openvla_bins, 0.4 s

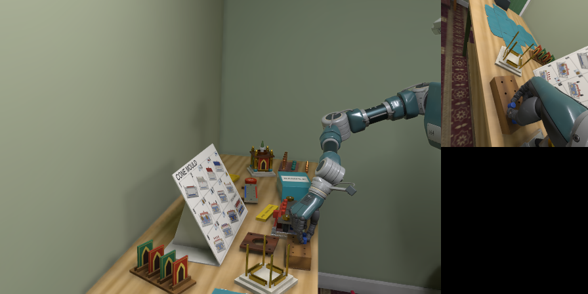R 259 282 1238, -3 97 24, -83 11 -55, 4, tips 15 33 124, 16 60 125, 7 45 64, -10 41 58, -22 41 52. Base. Camera 617, 3 -97 -24

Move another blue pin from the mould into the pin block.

128 125 127 128 128 128 25 128 126 128 127 131 128 128 126 131 129 126 130 128 127 131 128 128 128
